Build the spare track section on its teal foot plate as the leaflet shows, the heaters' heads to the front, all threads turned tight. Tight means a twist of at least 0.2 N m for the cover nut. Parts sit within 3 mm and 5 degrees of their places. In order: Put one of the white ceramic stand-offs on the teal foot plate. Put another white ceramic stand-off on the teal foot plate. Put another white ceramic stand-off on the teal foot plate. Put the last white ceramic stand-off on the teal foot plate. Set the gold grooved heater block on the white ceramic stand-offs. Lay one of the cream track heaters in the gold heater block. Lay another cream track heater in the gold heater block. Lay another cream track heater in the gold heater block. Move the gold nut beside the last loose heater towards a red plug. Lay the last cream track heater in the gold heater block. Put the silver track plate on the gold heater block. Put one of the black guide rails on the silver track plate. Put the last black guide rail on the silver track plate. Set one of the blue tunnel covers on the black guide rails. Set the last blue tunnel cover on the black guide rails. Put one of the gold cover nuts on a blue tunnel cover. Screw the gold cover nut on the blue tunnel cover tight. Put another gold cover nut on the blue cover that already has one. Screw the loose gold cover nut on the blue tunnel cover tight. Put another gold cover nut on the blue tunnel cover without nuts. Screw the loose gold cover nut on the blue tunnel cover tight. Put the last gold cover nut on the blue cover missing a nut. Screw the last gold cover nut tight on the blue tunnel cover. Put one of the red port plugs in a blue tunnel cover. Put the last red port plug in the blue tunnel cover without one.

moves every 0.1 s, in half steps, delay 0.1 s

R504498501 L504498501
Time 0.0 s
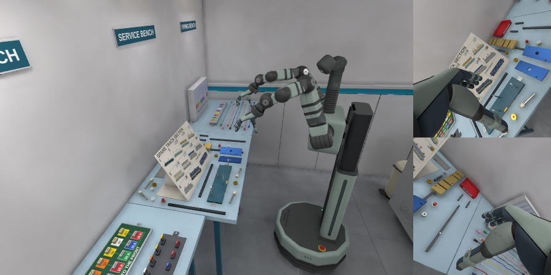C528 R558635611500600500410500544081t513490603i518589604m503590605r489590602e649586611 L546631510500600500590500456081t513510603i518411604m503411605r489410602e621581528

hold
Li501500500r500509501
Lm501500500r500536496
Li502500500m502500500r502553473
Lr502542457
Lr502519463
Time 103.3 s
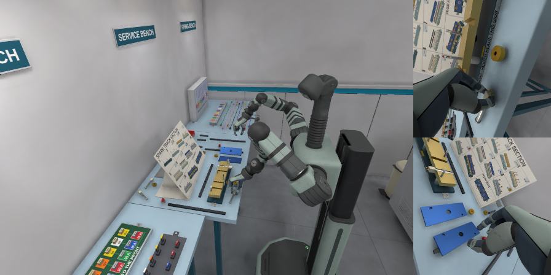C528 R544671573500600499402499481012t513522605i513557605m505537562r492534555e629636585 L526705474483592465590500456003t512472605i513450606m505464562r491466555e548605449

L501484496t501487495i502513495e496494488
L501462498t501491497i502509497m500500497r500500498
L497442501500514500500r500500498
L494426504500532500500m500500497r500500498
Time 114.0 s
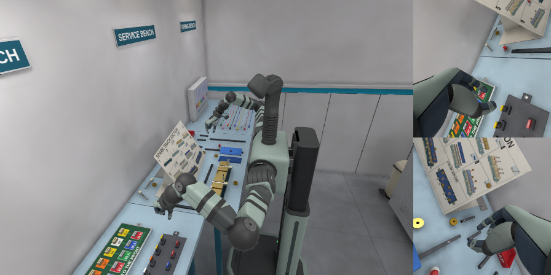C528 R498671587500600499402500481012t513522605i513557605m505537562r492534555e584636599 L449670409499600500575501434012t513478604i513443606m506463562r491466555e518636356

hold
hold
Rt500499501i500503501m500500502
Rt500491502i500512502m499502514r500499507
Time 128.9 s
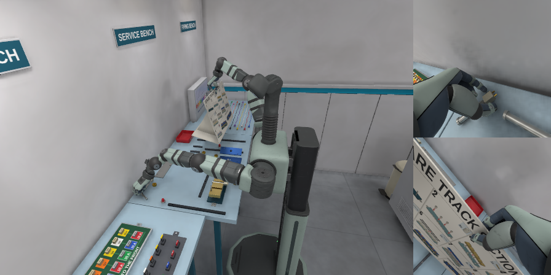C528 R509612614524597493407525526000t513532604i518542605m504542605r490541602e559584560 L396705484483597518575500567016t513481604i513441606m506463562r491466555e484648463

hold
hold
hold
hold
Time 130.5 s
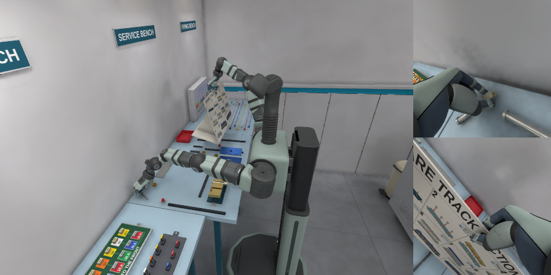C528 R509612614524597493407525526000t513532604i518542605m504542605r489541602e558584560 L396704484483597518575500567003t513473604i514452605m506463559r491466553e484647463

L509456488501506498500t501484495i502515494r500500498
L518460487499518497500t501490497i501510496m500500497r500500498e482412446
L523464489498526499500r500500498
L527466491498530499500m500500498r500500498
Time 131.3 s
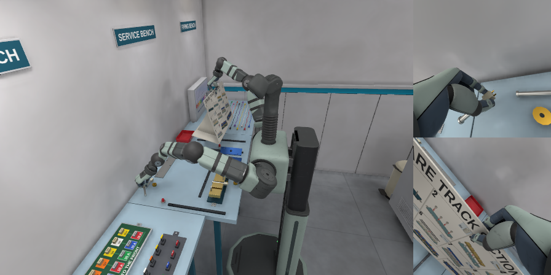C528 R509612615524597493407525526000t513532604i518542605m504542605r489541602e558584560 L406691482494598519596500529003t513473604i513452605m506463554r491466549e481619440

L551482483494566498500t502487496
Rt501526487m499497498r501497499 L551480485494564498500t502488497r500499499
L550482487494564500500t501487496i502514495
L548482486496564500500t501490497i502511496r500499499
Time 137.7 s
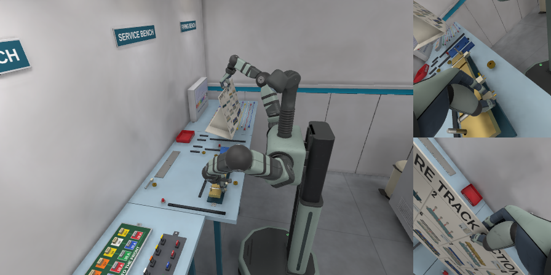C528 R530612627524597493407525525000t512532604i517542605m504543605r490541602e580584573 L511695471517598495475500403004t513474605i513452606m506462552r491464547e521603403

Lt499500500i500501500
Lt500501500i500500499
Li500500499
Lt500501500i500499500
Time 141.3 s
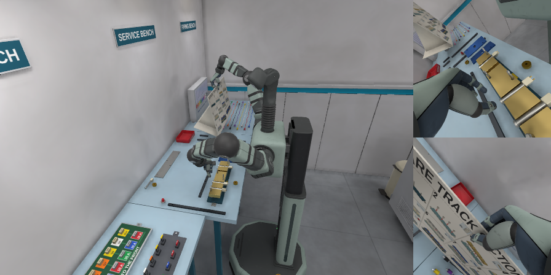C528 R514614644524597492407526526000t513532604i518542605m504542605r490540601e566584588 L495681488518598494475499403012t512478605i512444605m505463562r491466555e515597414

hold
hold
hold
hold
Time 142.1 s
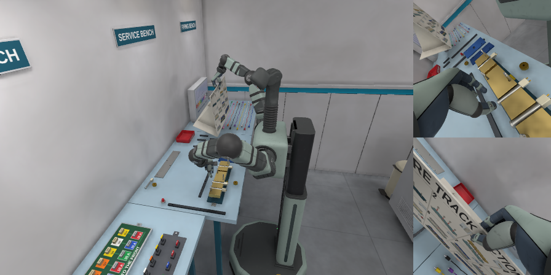C528 R517612641524597493407525526000t513532604i518542605m504543605r490541601e566584587 L497681486517598495475500403012t512478605i512444605m505463562r491466555e515598413

L501500498500500500500i500499500
Lt500505501i500493502m500500506
Lt500515501i502483502m499494523
L503498499t500526500i505476500m499472538
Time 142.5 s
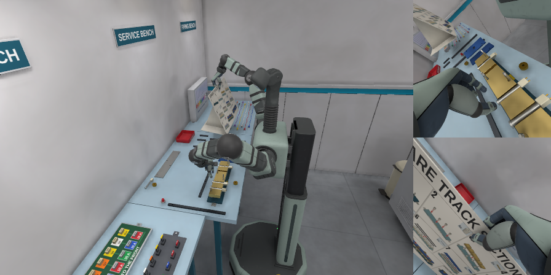C528 R516612641524597493407525526000t513532604i518542605m504543605r490542601e566584587 L497681486517598495475500403017t512481606i512438606m505464566r491466555e515598413

R503496497 Lt500526497i504478498m499454534
Lt500518497i503485498m501457518
Li504492498m501473504
Li503497499m501488499
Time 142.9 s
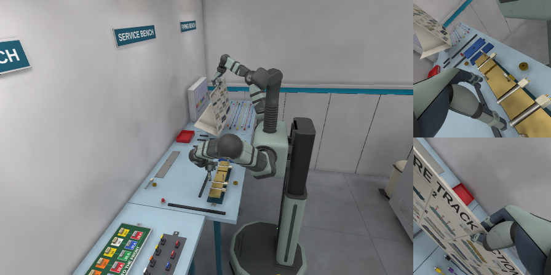C528 R516612641524597493407525526000t513532604i518542605m504543605r490542601e566584587 L497681486517598495475500403081t512509604i518413605m505415606r491466555e515598414

hold
L499494497t500497501i501503501m500503500
L492480499500498500500t500493501i500506500m500507500
L473474503501494503500t500490501i500509500m500510500
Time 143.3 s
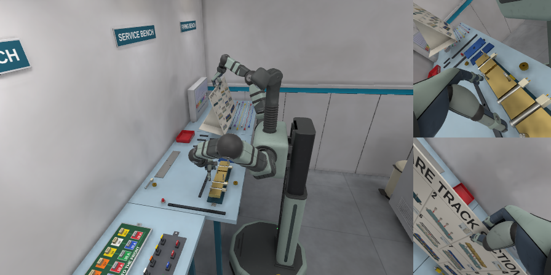C528 R516612641524597493407525526000t513532604i518542605m504543605r490542601e566584587 L496680486517598495475500403081t512509604i520414606m505413605r491466555e515597414

L437492508500486504500t500489500i500509499m500511500
L403514513502480507500t500489500i500509500m500511500
L385526517502476507500t500489500i500510500m500511500
L380528517502476507500t500489500i500511500m500511500
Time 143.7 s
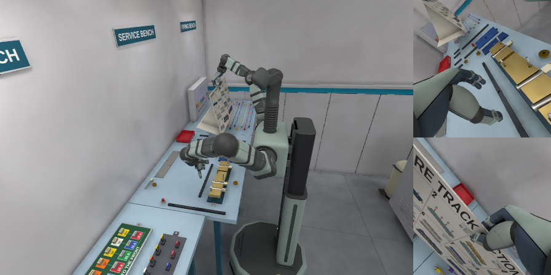C528 R516612641524597493407525526000t513532604i518542605m504543605r490542601e566584587 L480680488514599498486500401055t512495605i520427605m505427605r491466555e511598417

L380528517501476509500t500496500i500501500m500501500
L381528515500474511500t500501500i500501500m501500500
L380528517500474511500t500499500i500503500m500503500
L380528517501474509500t500499500i500501500m500501500
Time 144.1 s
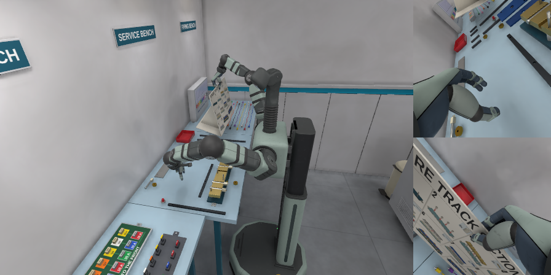C528 R516612641524597493407525526000t513532604i518542605m504543605r490542601e566584587 L453686493509600500505500400045t512489605i520432605m506432605r491466555e499605426

L380528517499474508500t501490499i500504500m500504500r500500499
L381528515499476508500t500498500i500502500m500502500r500500501
L387526515498478510500t500498500
L405528514499480508500t500501500r500500501
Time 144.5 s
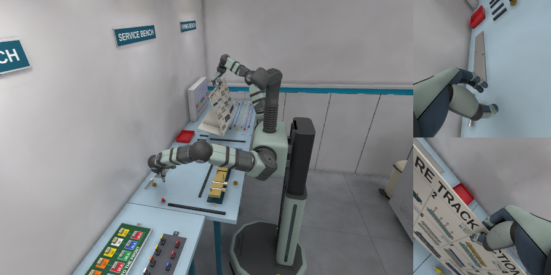C528 R516612641524597493407525526000t513532604i518542605m504543605r490542601e566584587 L426692497503600501523500403035t513484604i520436605m505436605r491466555e489617438

L439530509500486506500
L469530503500492504500
L490516498
hold
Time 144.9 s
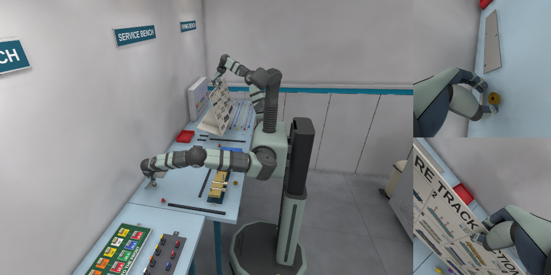C528 R516612642524597493407525526000t513532604i518542605m504543605r490541601e566584587 L413699499500600500532500405036t513484604i520436605m505436605r491466556e483629447

hold
hold
Rt502525488m500497499r501497499 L503510499
L500520500
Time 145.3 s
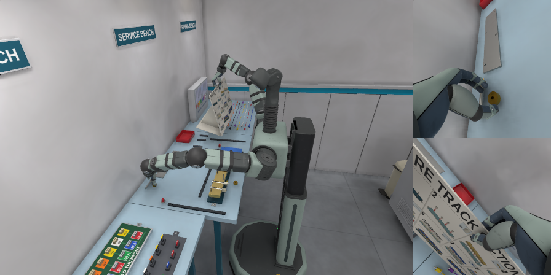C528 R516612641524597493407525526000t513532604i518542605m504543605r490542601e566584587 L413699499499600501532501405036t513484604i520436605m505436605r491466556e483629447

L500524500
L502520501
L503512499
L503502499499498502500
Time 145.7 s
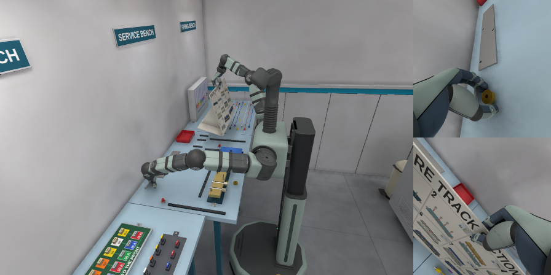C528 R516612641524597493407525526000t513532604i518542605m504543606r490542602e566584587 L413704499499600500532501405036t513484604i520436605m505436605r491466556e482633448

hold
L503498497500500500500
hold
hold
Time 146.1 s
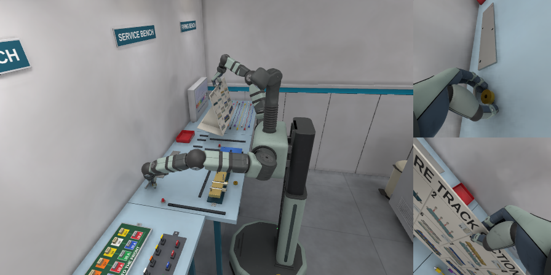C528 R516612642524597493407525526000t513532604i518542605m504543605r490542602e566584587 L413704499499600500532500405036t513484604i520436605m505436605r491466556e482633448

Lt500499500i500502500m500502500
Lt500496500i500505500m500505500
Li500505500
Lt500496500i500505500m500505500
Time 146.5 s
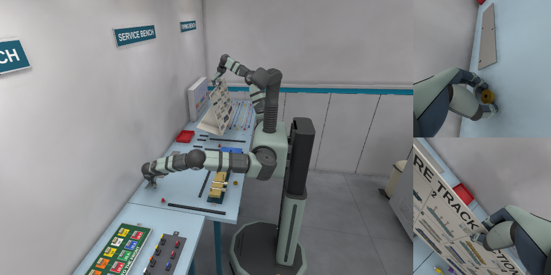C528 R516612641524597493407525526000t513532604i518542605m504543606r490542602e566584587 L413704499499600500532500405029t513482604i520440605m505440605r491466556e482633448

Lt500496500i500505500m500505500
Lt500496500i500505500m500505500
Lt500496500i500505500m500505500
Lt500501500i500501500m500505500
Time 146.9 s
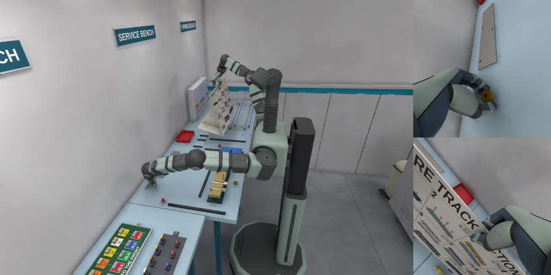C528 R516612641524597493407525526000t513532604i518542605m504543606r490542602e566584587 L413704499499600500532500405021t513479605i520445606m505446605r491466556e482633448

Lt500495499i500503499m500502499
Lt501483495i499508497m500505497r500500498
Lt502478493i499510497m500507496
Lr500500497
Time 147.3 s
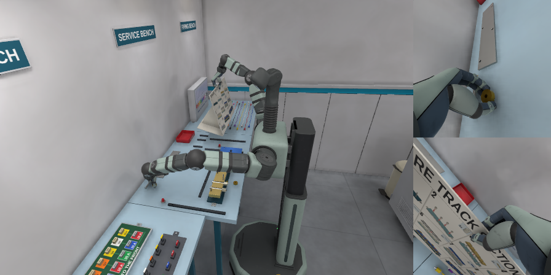C528 R516612641524597493407525526000t513532604i518542605m504543605r490542602e566584587 L413704499499600500532500405018t513477604i520446605m506447605r491466554e482633448

L503494499i498511497m499508497
L503480499r500500498
L503468493500498500500r500500498
L507468464500492500500
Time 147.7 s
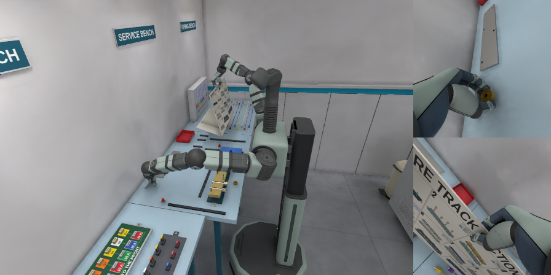C528 R516612641524597493407525526000t513532604i518542605m504543606r490542602e566584587 L413702499499600500533500405017t513476604i520446606m505447605r491466552e482632448

L512476434500484500500r500500498
L515488409502478501500e518472428
L515500397502476501500r500499498
L516506401500478500500
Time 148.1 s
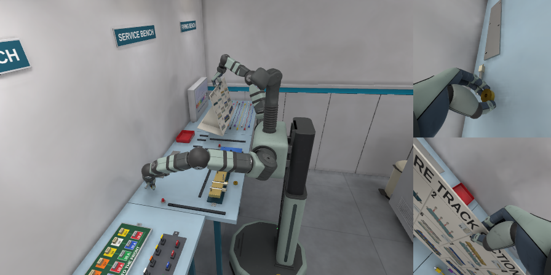C528 R516612642524597493407525526000t513532604i518542605m504543605r490542602e566584587 L415698484499600501545501411017t513476604i520446606m505447605r491466550e486624437

L514508418499480497500
L510516446499486497500r500499498
L506524472500494500500
L502518490
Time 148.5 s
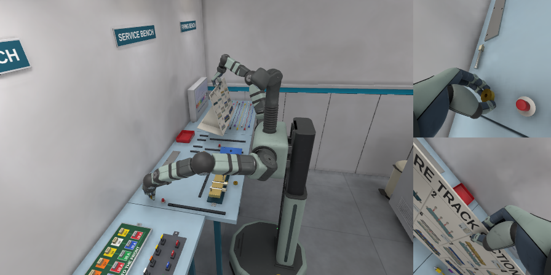C528 R516612641524597493407525526000t513532604i518542605m504543606r490542602e566584587 L417701469500600500556501417017t513476604i520446606m505447605r491465548e490622426

hold
hold
L504496500
hold
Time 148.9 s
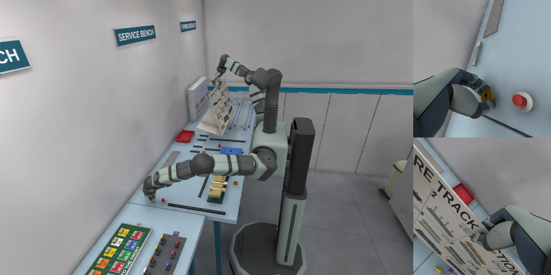C528 R516612641524597493407525526000t513532604i518542605m504543606r490542602e566584587 L417703468500600500556501417017t513476604i520446606m505447605r491465547e490623425

hold
L501504498
L501508498
L503506499
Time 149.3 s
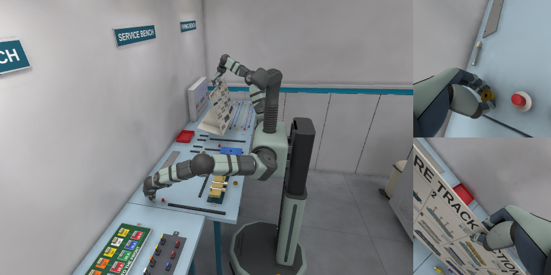C528 R516612641524597493407525526000t513532604i518542605m504543606r490542602e566584587 L417704468500600500556501417017t513476604i520446606m505447605r491465547e490624425

hold
hold
hold
Lt501491498i499506498m500504499
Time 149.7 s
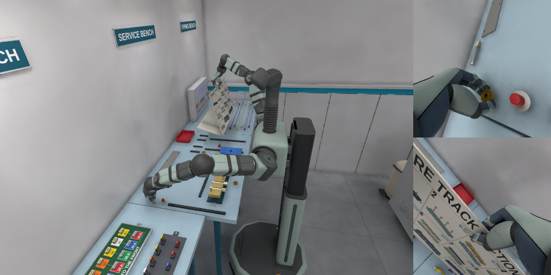C528 R516612641524597493407525526000t513532604i518542605m504543606r490542602e566584587 L417704468499600500556501417017t513476604i520446606m505447605r491465547e490624425

Lt500499500i500501500m500501500
Lt500501500i500499500m500499500
Rt503524488m500496498r500498499
Lt500500499i500499500m500499500
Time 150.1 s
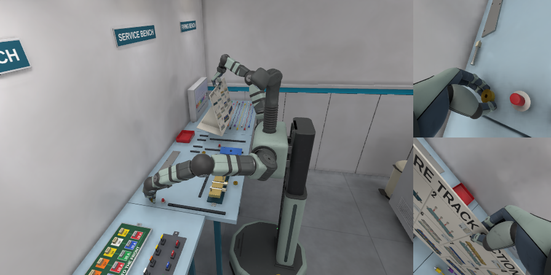C528 R516612641524597493407525526000t513532604i518542605m504543606r490542602e566584587 L417704468499600500556501417021t513479604i520445606m505446605r491465547e490624425

Li500499500m500499500
Lt500504500i500495500m500495500
Lt500508501i500492500m500492500r500501504
Lt500506501m500493500r500502505
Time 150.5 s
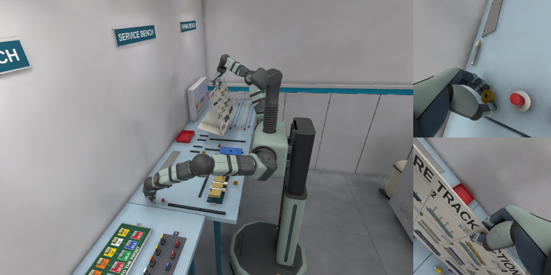C528 R516612641524597493407525526000t513532604i518542605m503543605r490542602e566584587 L417704468499600500556501417026t513481604i520441606m505443605r491465547e490624425

Lt500503500r500501506
Li500499499r500500504
Lr500500503
L503490499
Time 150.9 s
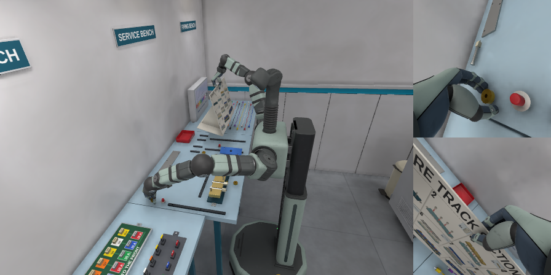C528 R516612641524597493407525526000t513532604i518542605m503543605r490542602e566584587 L417704468499600500556501417036t512485604i520436605m505437605r491466554e490624425

L503476499m500499500r500500501
L503466499
L502464501
L502472501
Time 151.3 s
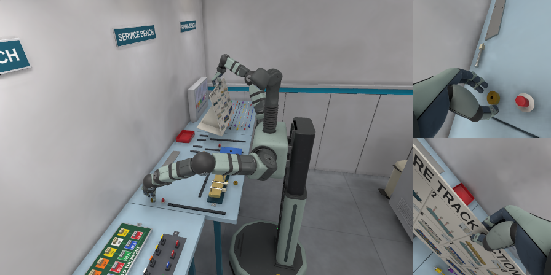C528 R516612641524597493407525526000t513532604i518542605m503543605r490542602e566584587 L417698468499600500556501417036t512485604i520436605m505436605r491466555e491621425

L503486499500498500500
hold
hold
hold
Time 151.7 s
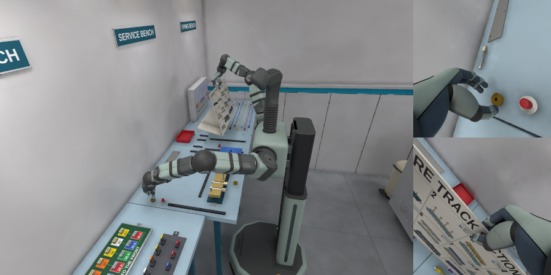C528 R516612641524597493407525526000t513532604i518542605m503543605r490542602e566584587 L417697468499600500556501417036t512485604i520436605m505436605r491466555e491620425

Lt500503501i499496501m500504498
Lt500510502i497488502m499517489
Lt500518500i496481500m499523476
Lt500520498i495481498m501521464
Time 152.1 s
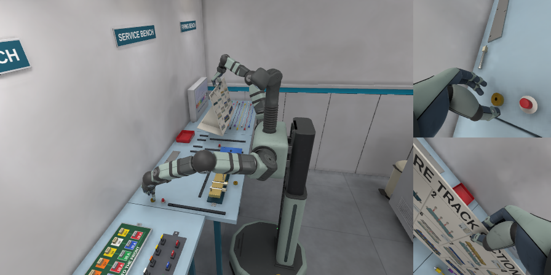C528 R516612641524597493407525526000t513532604i518542605m503543605r490542602e566584587 L417697468499600500556501417042t512492606i518427607m504448598r491466555e491620425

Lt500515497i495487497m501511473
Li497494498m501502487
Lm501501495
Lt500502500m500500496
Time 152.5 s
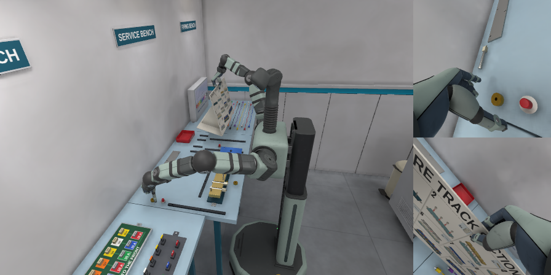C528 R516612641524597493407525526000t513532604i518542605m503543605r490542602e566584587 L417697468499600500556501417059t512510603i513412604m505463566r491466555e491620425

hold
hold
L499482508499496502500t500492502i499503501
L496468522499490504500t500488502i499506501
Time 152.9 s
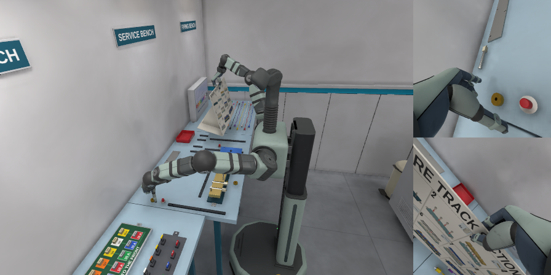C528 R516612641524597493407525526000t513532604i518542605m503543605r490542602e566584587 L417696468499600500557501418060t512511603i513413605m505464563r491466555e491620425

L489476558495474507500t500489501i499509501
L482494594490458509500t500491500i500510500
L478506616488450510500t500491499i500510499e476498610
L473508622486446510500t500490500i500509500e477514636
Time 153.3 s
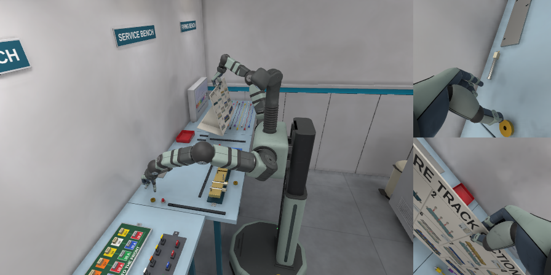C528 R516612641524597493407525526000t513532604i518542605m503543605r490542602e566584587 L413693487494600493578500437038t512495605i512427606m505464563r491466555e489615440

L473508618486446510500t500490500i500509500
L477510607488450508500t500490500i500510500
L487518574492466505500t500491500i500505500
L496526539495482502500t500498500i500505500
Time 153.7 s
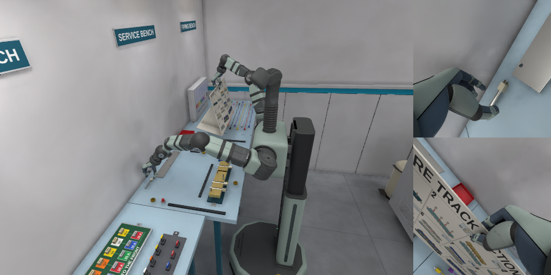C528 R516613642524597493407525526000t513532604i518542605m503543605r490542602e566584587 L407696510494598482594500467020t513483605i512437606m505464563r491466555e488624471

L498518510497492501500t500498500
Lt500497499i500506499m500500499
Lt501488497i502513497m500500498r500500498
Lt500499500i500502500m500499500r500500501
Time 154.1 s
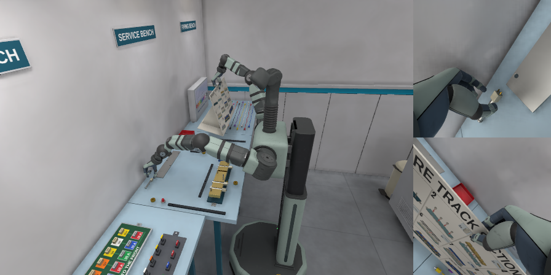C528 R516612641524597493407525526000t513532604i518542605m503543605r490542602e566584587 L407699511494598481596500471011t513478604i513445604m505464562r491466555e488627475

Li500496501m500500501r500500501
Li499494501m500500501
L503504497
L501514498502498501500
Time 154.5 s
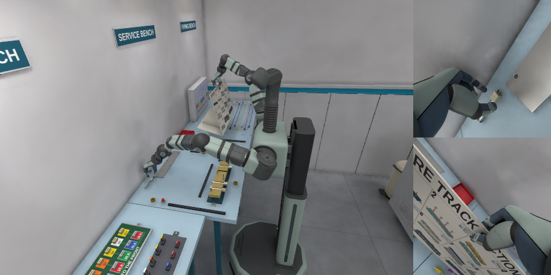C528 R516612642524597493407525526000t513532604i518542605m503543605r490542602e566584587 L407699512494598481596500471015t512480604i513442605m505464562r491466556e488627475

L501522498502496501500
L501526498
L501518498501498503500
Rt502524489m500497498r500497499
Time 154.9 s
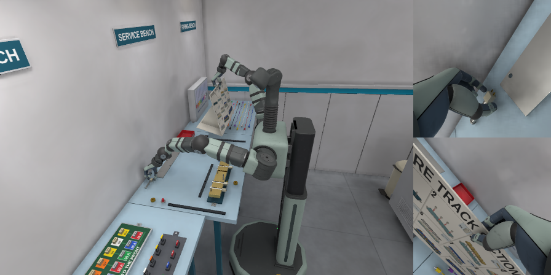C528 R516612642524597493407525526000t513532604i518542605m503543605r490542602e566584587 L406704512494598482596501473015t512480604i513441605m505464562r491466556e487631476

L503500497
hold
hold
hold
